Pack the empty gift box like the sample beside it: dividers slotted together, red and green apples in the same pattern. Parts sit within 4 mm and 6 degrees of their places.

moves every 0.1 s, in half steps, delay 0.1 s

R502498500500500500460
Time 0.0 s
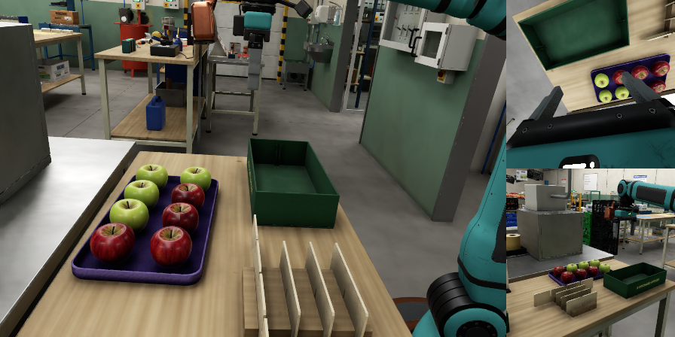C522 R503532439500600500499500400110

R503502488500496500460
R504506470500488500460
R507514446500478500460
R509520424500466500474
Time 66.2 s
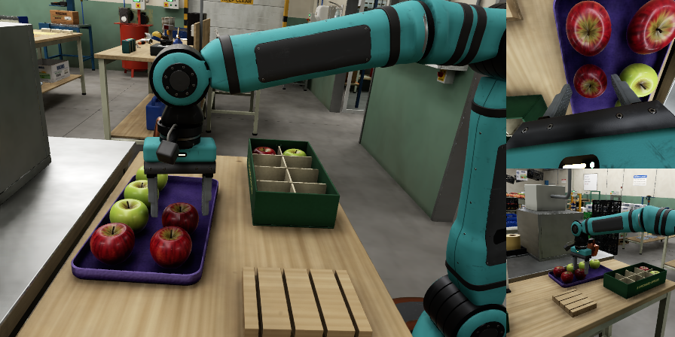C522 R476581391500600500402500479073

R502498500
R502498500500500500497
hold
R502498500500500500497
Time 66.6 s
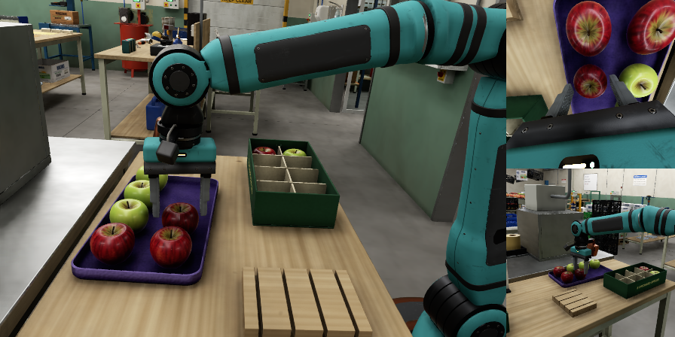C522 R476581391500600500402500479067

hold
R502496502500500500497
hold
R502496502500500502497
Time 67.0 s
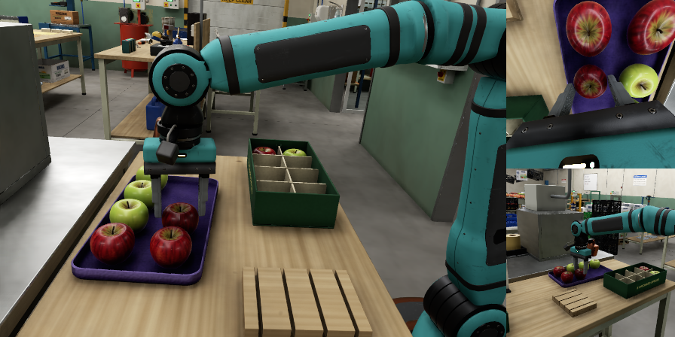C522 R476582391500600500402500479061

R502498500
R502498500500500500497
hold
hold
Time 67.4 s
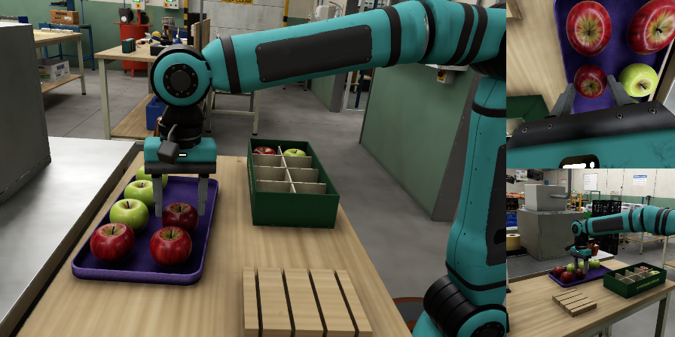C522 R476581391500600500402500479059

R502494500
R502478500
R502454500
R502424502
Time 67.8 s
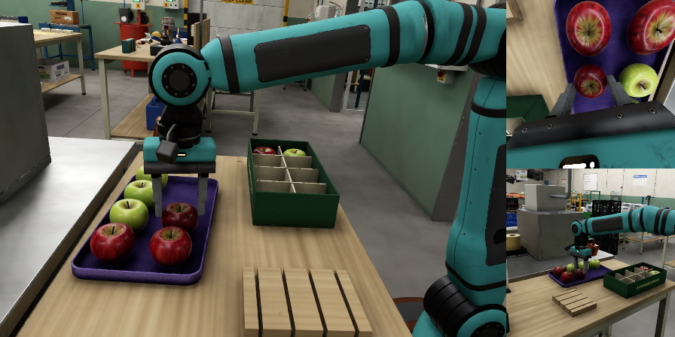C522 R476581391500600500402500479059

R506404504
R515396515500494502500
R528400530500488500500
R549420553500482500500
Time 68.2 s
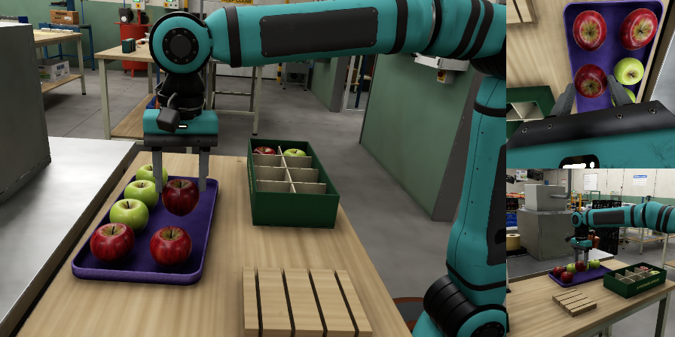C522 R476568392500600500402500479059

R567442574500478500500
R584468592500476500500
R592484600500474500500
R596492604500472500500
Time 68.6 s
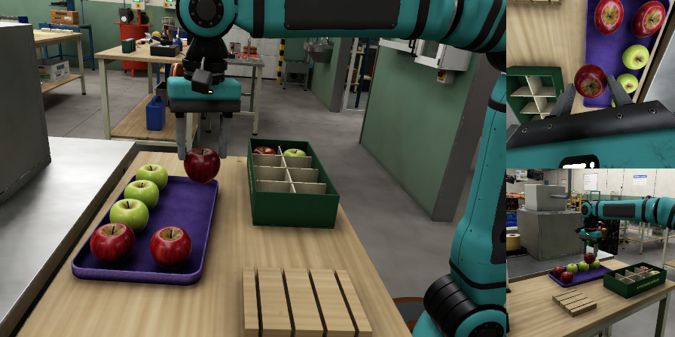C522 R485558402500600500405500468059

R598496604500470500500
R598496604500470500500
R598498604500468500500
R598498604502470500500
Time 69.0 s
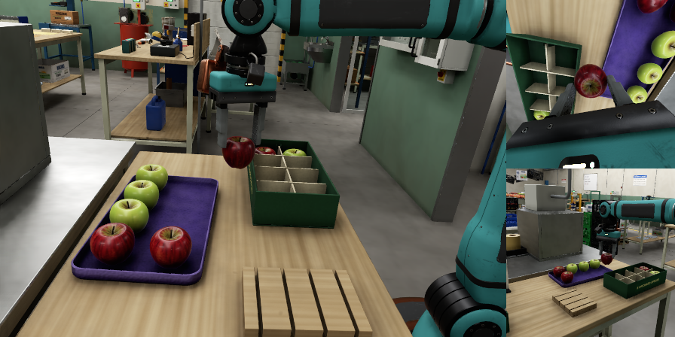C522 R501557418500600499412500453059

R598498604502470500500
R596498604502470500500
R594498602502472500500
R586498594502476500500
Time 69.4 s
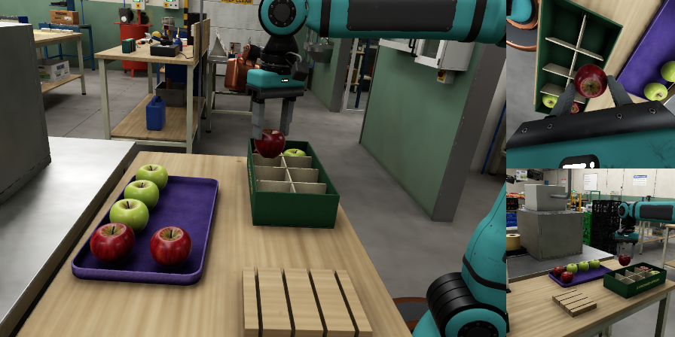C522 R516557435500600499421499439059

R577500583502480500500
R566504568502484500500
R554510558500486498500
R541518543
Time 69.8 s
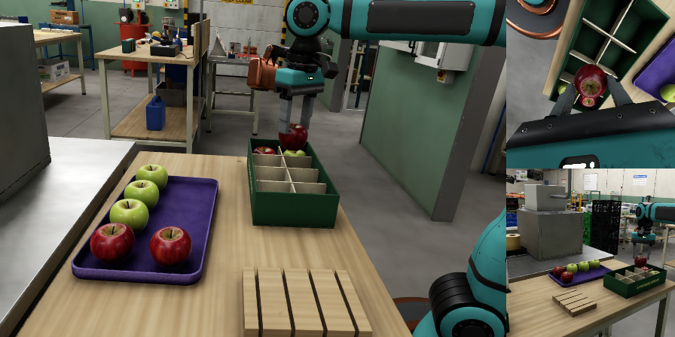C522 R529557449499600500429499430059

R528522530500494498500
R517516517
hold
hold
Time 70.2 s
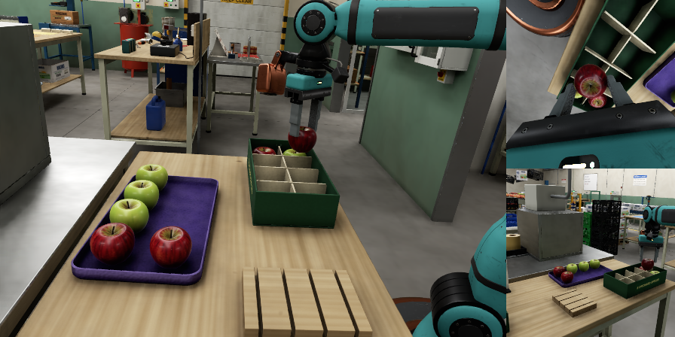C522 R534561455500600499432500427059

hold
hold
R502514498
R502530498502502502500
R502548498
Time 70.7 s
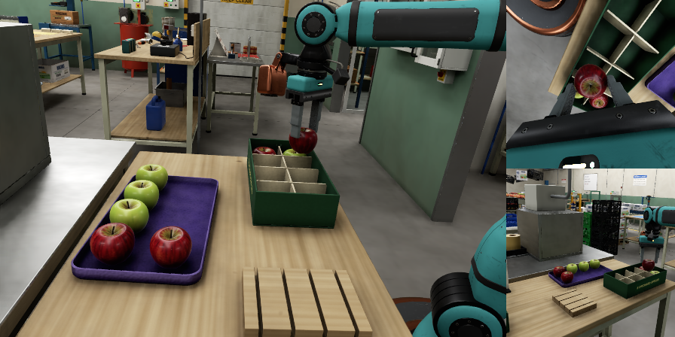C522 R535562455500600500432500427059

R504556498
R504560500500500500500
R502560500
R502554500
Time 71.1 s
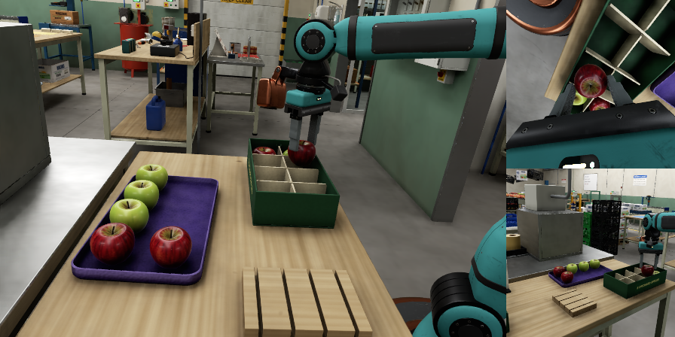C522 R535570455500600500432500427059

R502546498
R502536498
R502530498
R502520500
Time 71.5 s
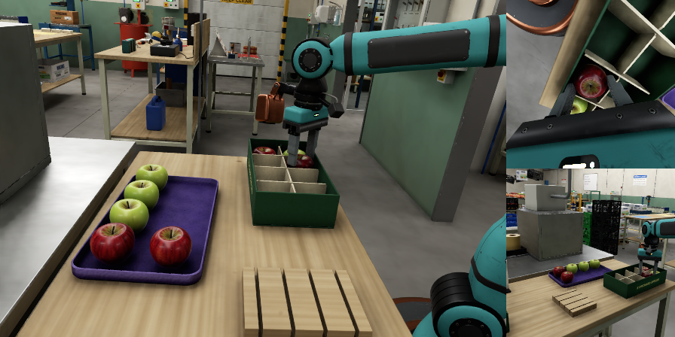C522 R535579455500600500432500427059

hold
hold
hold
hold
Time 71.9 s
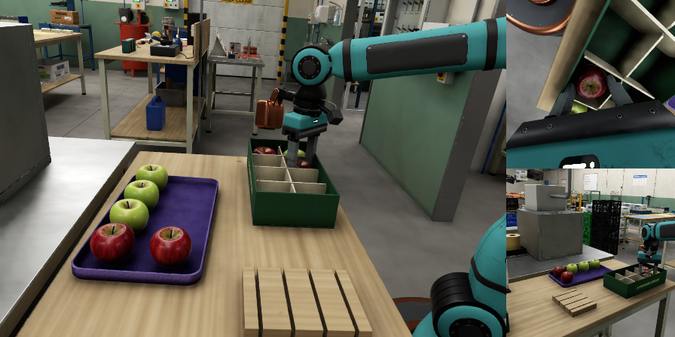C522 R535581455500600500432500427059

R502498500500500500503
hold
R502486500
R502464498
R500430498
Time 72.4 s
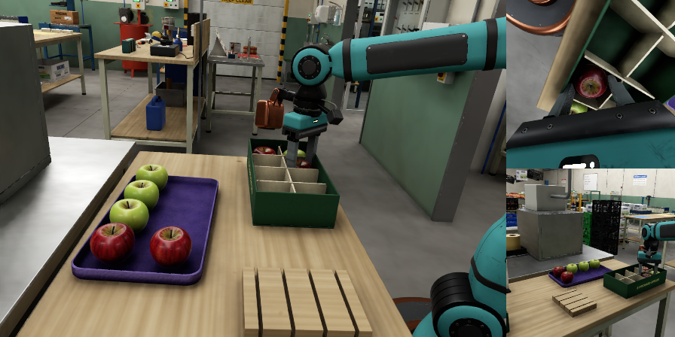C522 R535581455500600500432500427062

R498396498
R475390486
R440410466500498500500
R405444446500498500511
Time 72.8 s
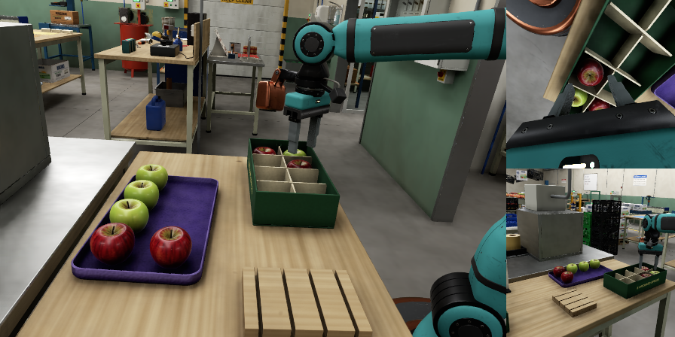C522 R534568455500600500432500427062

R382474434500496500500
R374492428
R370500426498496500500
R370504426
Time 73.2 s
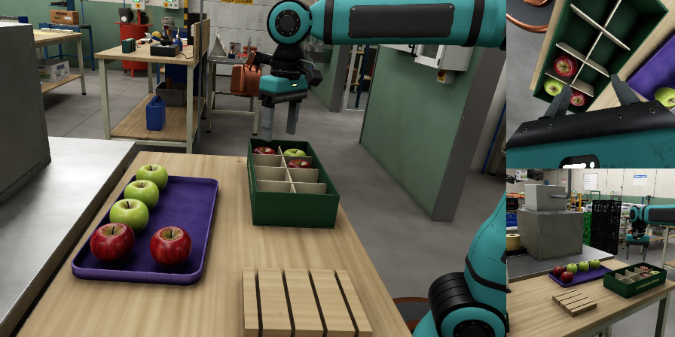C522 R517561446500600501433501426073

R368506426498496502500
R370506426500496502500
R370506426500496502500
R368506426500496500500
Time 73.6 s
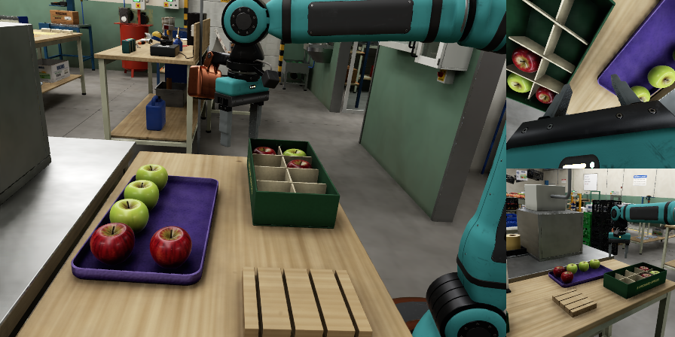C522 R496562434500600500434500425073

R368506428
R372508428498496502500
R378508432498496502500
R390512437
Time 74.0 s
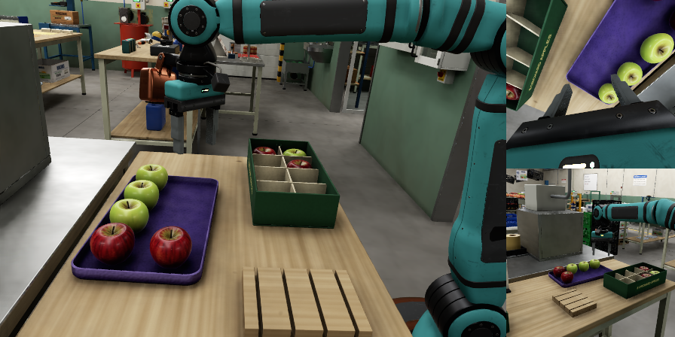C522 R474563423500600500436501423073

R403516446
R425522457
R448528471
R471526480
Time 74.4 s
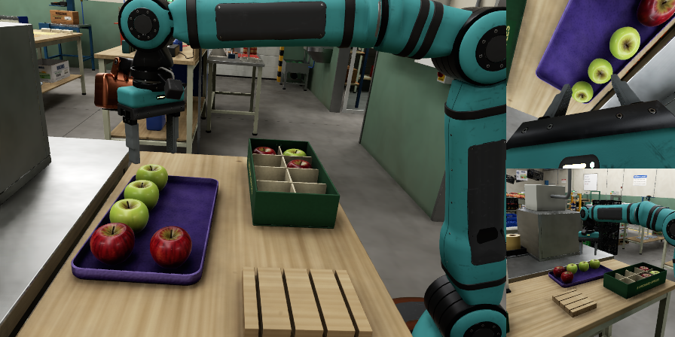C522 R458566414500600500437500422073

R487516491
hold
hold
hold
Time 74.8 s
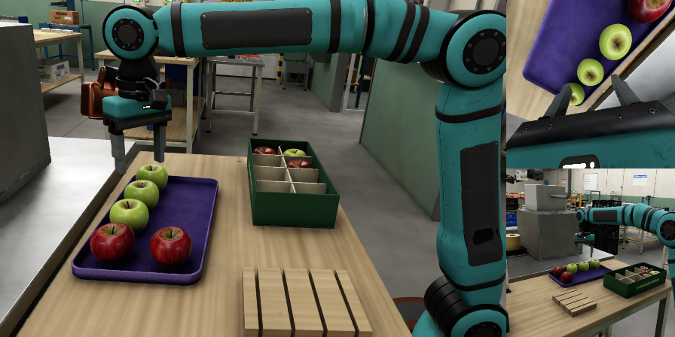C522 R454569411500600500437500422073

R502514500500496500500
R502530500500494500500
R502548502500494500500
R502554502500494500500
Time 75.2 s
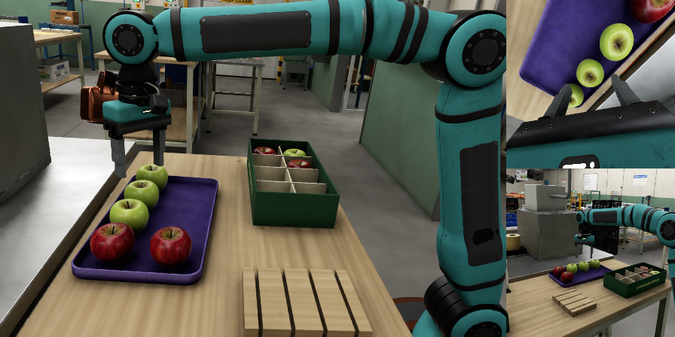C522 R454572411500600500439500421073

R502548502
R502538500
R502524500
hold
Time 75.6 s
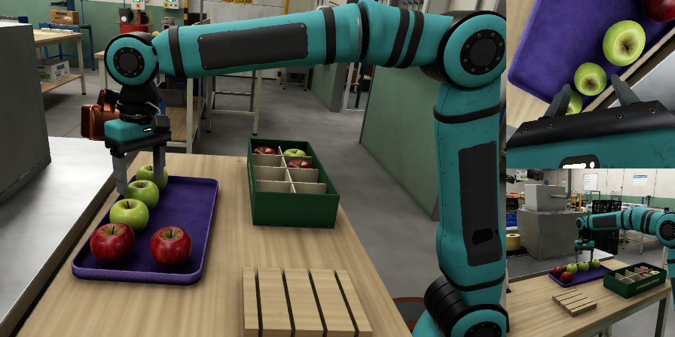C522 R454580412500600500440500420073

hold
R502498500500500500497
R502498500
R502498500500500500497
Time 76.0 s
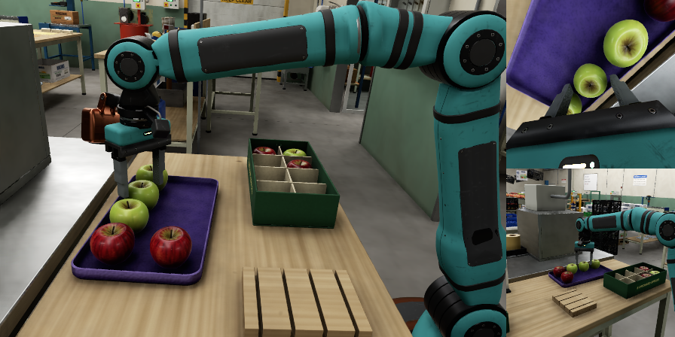C522 R454581412500600500440500420070

hold
R502498500500500500497
hold
R502498500500500500497
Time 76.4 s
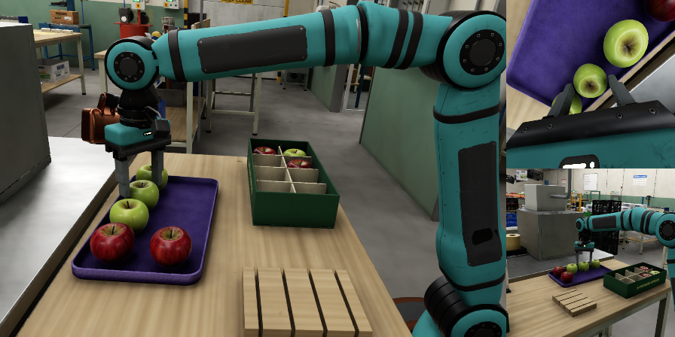C522 R454581412500600500440500420064

hold
R502496500500500500497
hold
R502494500500500500497
R502476500
R502454500
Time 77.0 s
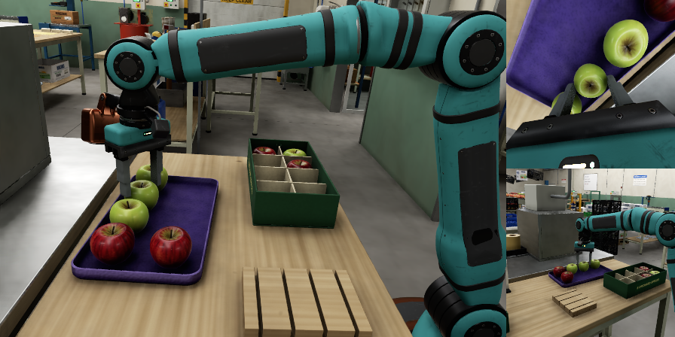C522 R454581412500600500440500420059

R502426500
R504404502
R517396511500502500500
R533398522
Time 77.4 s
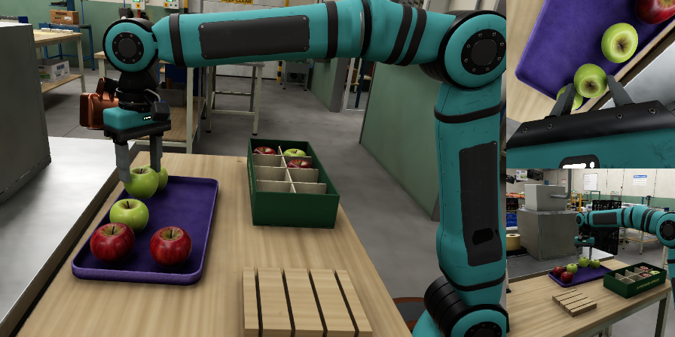C522 R454572412500600500440500420059

R560418540500504502500
R583442555500504500500
R602466569500506500500
R611484577
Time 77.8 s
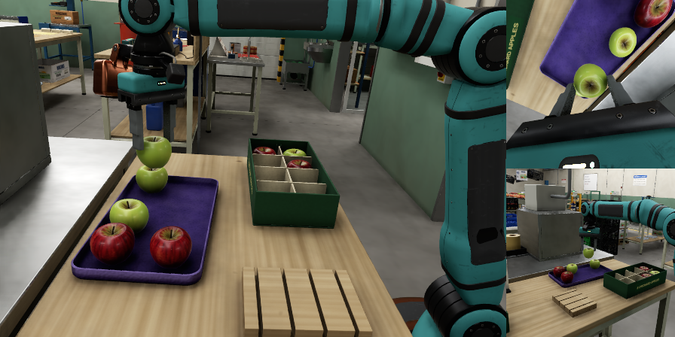C522 R461559417500600500439500421059

R615494579502506500500
R615496579502506500500
R617496580502506500500
R617496580500506500500
